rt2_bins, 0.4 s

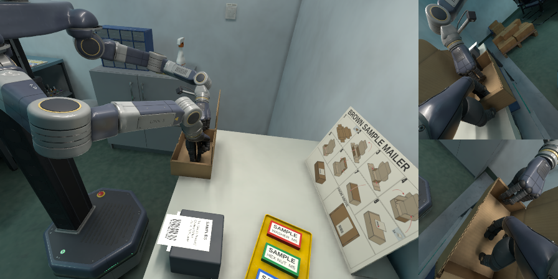R 554 -66 822, 11 -26 -96, 10 96 -24, 35, tips 15 21 124, 23 70 124, 7 72 125, -10 40 66, -21 39 59. L 541 94 833, 4 -15 -99, -4 99 -15, 8, tips 16 -33 124, 23 -55 125, 6 -57 124, -10 -43 55, -22 -42 52. Base. Camera 625 -649 1319, -3 83 -56, 99 8 6

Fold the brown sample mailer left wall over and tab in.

0 128 129 139 134 126 130 125 128 128 128 128 127 128 128 128 128 128 128 128 128 128 128 129 127 136 128 126 131 255 129 119 125 127 133 126 128 133 127 127 128 127 128 128 128 128 128 128
